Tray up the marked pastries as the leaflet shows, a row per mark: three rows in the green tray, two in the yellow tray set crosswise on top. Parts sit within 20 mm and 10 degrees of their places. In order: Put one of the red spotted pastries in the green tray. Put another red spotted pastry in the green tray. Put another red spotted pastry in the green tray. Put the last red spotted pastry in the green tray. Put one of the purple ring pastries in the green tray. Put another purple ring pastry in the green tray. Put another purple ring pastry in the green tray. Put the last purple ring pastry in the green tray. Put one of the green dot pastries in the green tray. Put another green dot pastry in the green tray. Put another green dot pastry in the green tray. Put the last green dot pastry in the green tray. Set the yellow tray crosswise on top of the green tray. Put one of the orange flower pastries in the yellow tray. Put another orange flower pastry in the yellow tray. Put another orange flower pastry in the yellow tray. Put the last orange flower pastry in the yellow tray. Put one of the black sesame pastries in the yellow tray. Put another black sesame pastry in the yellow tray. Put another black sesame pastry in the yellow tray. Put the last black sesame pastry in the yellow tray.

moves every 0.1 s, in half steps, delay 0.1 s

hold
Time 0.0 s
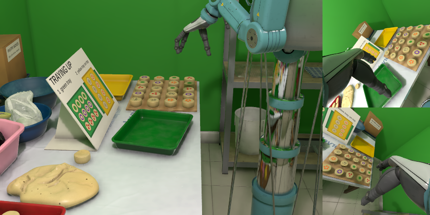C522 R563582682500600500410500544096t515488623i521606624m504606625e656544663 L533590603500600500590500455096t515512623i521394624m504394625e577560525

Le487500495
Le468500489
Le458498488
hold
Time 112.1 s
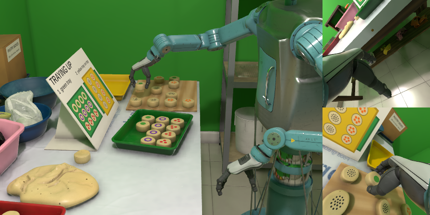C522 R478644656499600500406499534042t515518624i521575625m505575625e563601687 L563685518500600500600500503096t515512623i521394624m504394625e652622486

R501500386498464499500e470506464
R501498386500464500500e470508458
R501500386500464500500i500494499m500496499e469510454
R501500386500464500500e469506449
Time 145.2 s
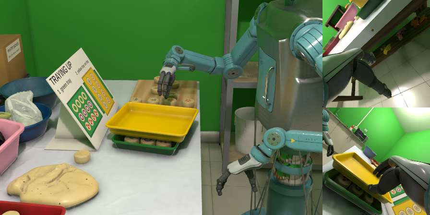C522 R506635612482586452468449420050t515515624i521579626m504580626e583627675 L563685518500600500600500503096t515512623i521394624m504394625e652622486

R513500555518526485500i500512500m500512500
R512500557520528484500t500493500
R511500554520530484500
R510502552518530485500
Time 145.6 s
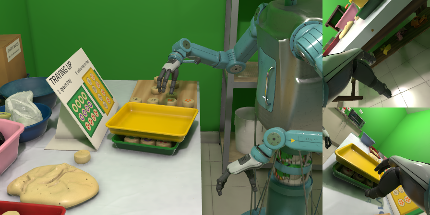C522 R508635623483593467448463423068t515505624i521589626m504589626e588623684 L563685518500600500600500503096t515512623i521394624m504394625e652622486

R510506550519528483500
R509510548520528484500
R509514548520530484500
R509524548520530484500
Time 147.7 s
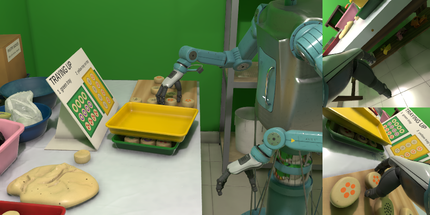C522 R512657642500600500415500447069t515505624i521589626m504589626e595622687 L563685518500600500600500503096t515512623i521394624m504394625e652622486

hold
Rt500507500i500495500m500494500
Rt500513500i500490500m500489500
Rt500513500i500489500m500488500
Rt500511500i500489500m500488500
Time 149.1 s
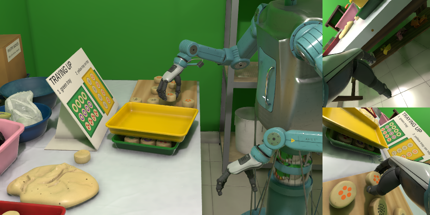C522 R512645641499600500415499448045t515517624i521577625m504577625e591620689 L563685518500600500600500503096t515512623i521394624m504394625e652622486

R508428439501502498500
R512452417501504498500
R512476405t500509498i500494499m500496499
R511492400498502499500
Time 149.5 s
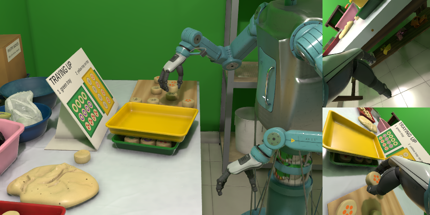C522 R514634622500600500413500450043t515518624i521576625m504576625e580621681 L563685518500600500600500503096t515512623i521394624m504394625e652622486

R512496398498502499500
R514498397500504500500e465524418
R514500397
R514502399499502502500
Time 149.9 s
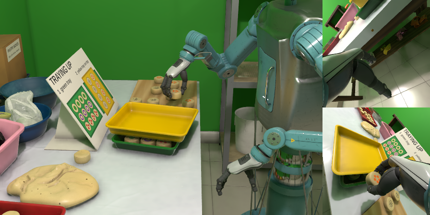C522 R517634603500600500412500452042t515519624i521575625m504576625e572626664 L563685518500600500600500503096t515512623i521394624m504394625e652622486

R511504400
R511506406500502500500
R510508421e475496449
R509510442e476488477
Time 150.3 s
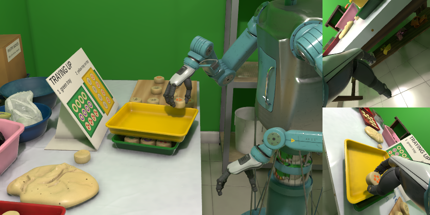C522 R519636581500600501412500453041t515519624i521575625m504575625e567627649 L563685518500600500600500503096t515512623i521394624m504394625e652622486

R505512466497500501500e483490494
R501510484e494494500
Re497498501
R501500498
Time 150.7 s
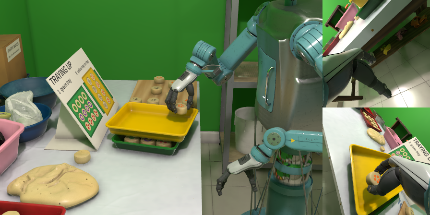C522 R520637578500600500412499453041t515519624i521575625m504575625e564626649 L563685518500600500600500503096t515512623i521394624m504394625e652622486

hold
hold
R502532501
R504562501
R504558501
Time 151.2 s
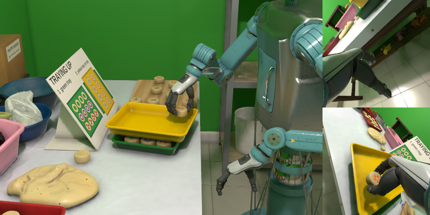C522 R520646578500600500412500453041t515519624i521575625m504575625e567628650 L563685518500600500600500503096t515512623i521394624m504394625e652622486

R499534502
R500516500
hold
R500500500
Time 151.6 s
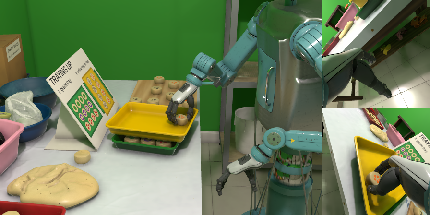C522 R520649578500600500412499453041t515519624i521575625m504575625e570629651 L563685518500600500600500503096t515512623i521394624m504394625e652622486

hold
Rt500506500i500496500m500497500
Rt500502500i500499500m500499500
Rt500499500i500501500m500501500
Ri500502500m500502500
Rt500498500i500502500m500502500
Rt500498500i500502500m500503500
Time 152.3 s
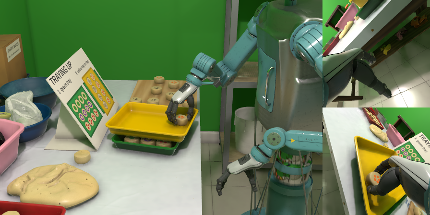C522 R520649578500600500412499453044t514517624i521577625m504577625e570629651 L563685518500600500600500503096t515512623i521394624m504394625e652622486

Rt500494500i500505500m500505500
Rt500491500i500508500m500508500
hold
hold
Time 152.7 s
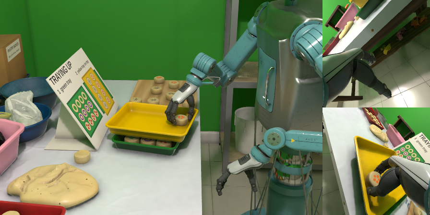C522 R520649578500600500412499453060t514509624i521585625m504585625e570629651 L563685518500600500600500503096t515512623i521394624m504394625e652622486

Rt501498500
Ri500501500
R500496500
R500476500
R501452504
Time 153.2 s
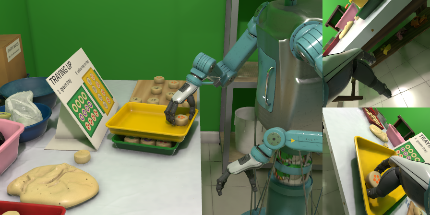C522 R520648578500600500412499453064t515507624i521586625m504586625e569629651 L563685518500600500600500503096t515512623i521394624m504394625e652622486

R504434520
R507428542501498498500
R513446572501496498500
R517470593500494500500
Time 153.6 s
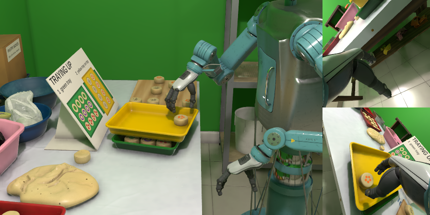C522 R521634584500600499412499452064t515507624i521586625m504586625e566625655 L563685518500600500600500503096t515512623i521394624m504394625e652622486

R517490603502494501500e535486596
R517498603503494499500
R517502603501492498500
R517506603500492500500
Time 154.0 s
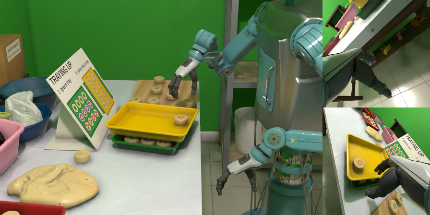C522 R525632606500600500414500448064t515507624i521586625m504586625e575622677 L563685518500600500600500503096t515512623i521394624m504394625e652622486

R517512603500494500500
R519518599501494498500
R516532594501494498500
R515548586500494500500
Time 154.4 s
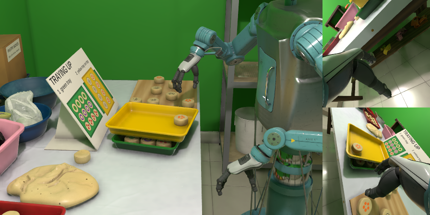C522 R529636630500600500418500443064t515507624i521586625m504586625e593612696 L563685518500600500600500503096t515512623i521394624m504394625e652622486

R510558563500496500500
R508560539
R502548518
R502532507502500501500
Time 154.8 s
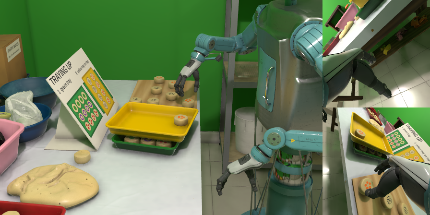C522 R531647640500600499419500442064t515507624i521586625m504586625e604608702 L563685518500600500600500503096t515512623i521394624m504394625e652622486

hold
R500504500
hold
hold
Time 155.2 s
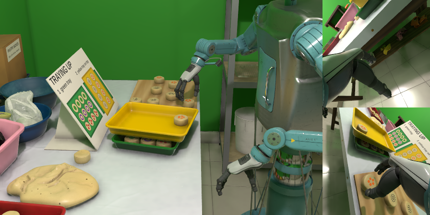C522 R531650640499600500419500441064t515507624i521586625m504586625e605608702 L563685518500600500600500503096t515512623i521394624m504394625e652622486

R498522499t500498500i500502500m500502500
R498544499m500503500
R500540500t500498500i500502500
R500522500
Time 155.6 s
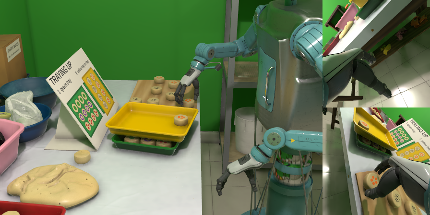C522 R531656640500600500419500442068t515506624i521588625m504588625e606611700 L563685518500600500600500503096t515512623i521394624m504394625e652622486

hold
hold
hold
Rt500507500i500494500m500494500
Rt500513500i500488500m500489500
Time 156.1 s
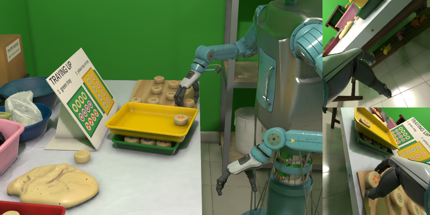C522 R531657640500600500419500442061t515509624i521585625m504585625e606611700 L563685518500600500600500503096t515512623i521394624m504394625e652622486

Rt500513500i500488500m500488500
Rt500511500i500488500m500488500
Rt500499500i500499500m500501500
Rt500504500i500499500m500501500
Rt501509499i500497499m500500499
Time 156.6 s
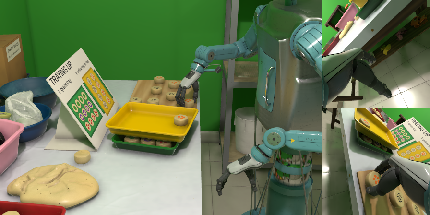C522 R531657640500600500419500442048t515515624i521578626m504579625e606611700 L563685518500600500600500503096t515512623i521394624m504394625e652622486

Rm500498499
R500486500t501510499i500493499m500496499
R500460500t500509499m500495499e492492506
R494432492
R489410477498502499500
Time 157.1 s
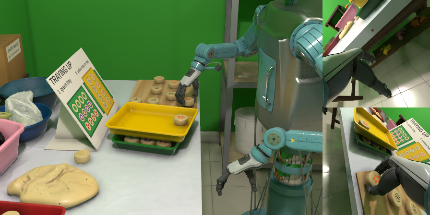C522 R531651640500600500419500442045t515517624i521577625m504577625e604610701 L563685518500600500600500503096t515512623i521394624m504394625e652622486

R480412455498506499500m500497500
R470434428500508500500
R460462408500506500500
R454482400500506500500t501509499i500494499m500496499
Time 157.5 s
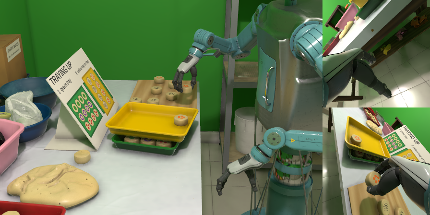C522 R524635626500600500416500445044t515518624i521576625m504577625e586616691 L563685518500600500600500503096t515512623i521394624m504394625e652622486

R455494398500506500500
R455498396500506500500
R455502396500506500500
R454504395499508502500
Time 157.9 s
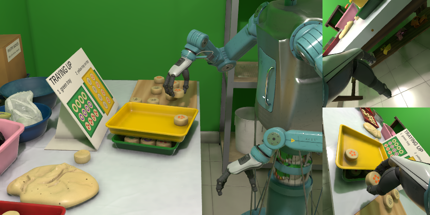C522 R515634603501600500414501449042t515518624i521575625m504576625e568621670 L563685518500600500600500503096t515512623i521394624m504394625e652622486

R457504403499506502500
R463508416499504502500
R472512435
R482514460497502501500t500509499i499494500m500497500
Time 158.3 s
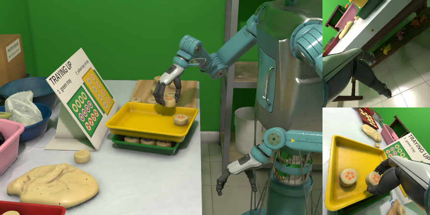C522 R507636586500600501412500452042t515519624i521575625m504575625e560621652 L563685518500600500600500503096t515512623i521394624m504394625e652622486

R491510482
R498506495
hold
hold
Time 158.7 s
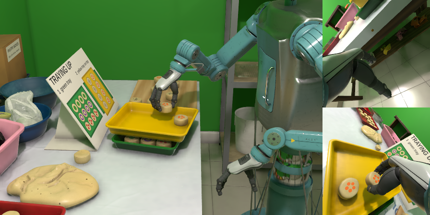C522 R505637582500600500412500453040t515519624i521574626m504575625e560622651 L563685518500600500600500503096t515512623i521394624m504394625e652622486

R500500500
hold
R500518500
R502550501
R501560503
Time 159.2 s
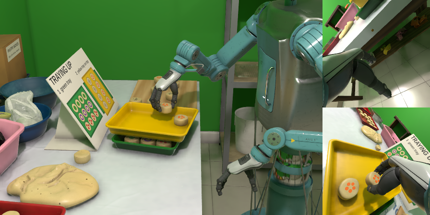C522 R505642582500600500412499453040t515519624i521574626m504575625e562623651 L563685518500600500600500503096t515512623i521394624m504394625e652622486

R502546501
R500524500
R500510500
hold
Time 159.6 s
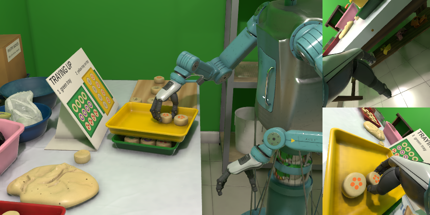C522 R506649583500600500412500453040t515519624i521574626m504575625e564625652 L563685518500600500600500503096t515512623i521394624m504394625e652622486

hold
Rt500506499i500496499m500498500
Rt500502500i500499500m500499500
Rt500499500i500501500m500501500
Rt500499500i500501500
Rt500498500i500502500m500502500
Rt500498500i500502500m500503500
Rt500494500i500506500m500506500
Rt500490500i500510500m500509500
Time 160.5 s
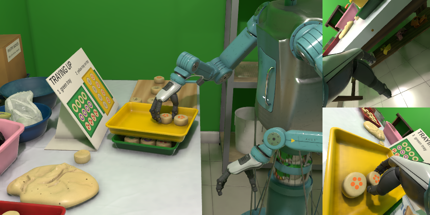C522 R506649583500600499412499453049t515515624i521579626m504579626e565625652 L563685518500600500600500503096t515512623i521394624m504394625e652622486

hold
Ri500504500
hold
hold
R500496500
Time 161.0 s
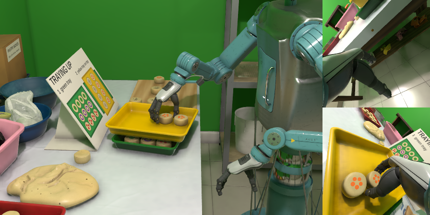C522 R506649583500600499412499453064t515507624i521586626m504586626e565625652 L563685518500600500600500503096t515512623i521394624m504394625e652622486

R500474500
R501446504500502500500
R504430527500506500500
R505428554501512498500
